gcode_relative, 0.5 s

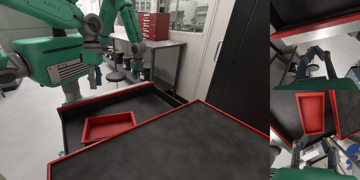R 397 -112 252, 12 -18 -98, 41 -88 21, 42. L 342 283 118, -20 11 -97, -48 -88 0, 0. Base. Camera 778 -427 486, -46 74 -49, 85 52 -1

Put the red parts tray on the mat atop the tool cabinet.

T1 G91 G1 X-11.3 Y56.0 Z-84.2 A-7.1 B-1.6 C15.2 S41.9
T2 G91 G1 X-21.2 Y13.2 Z-52.8 A2.0 B3.8 C0.0 S0.0
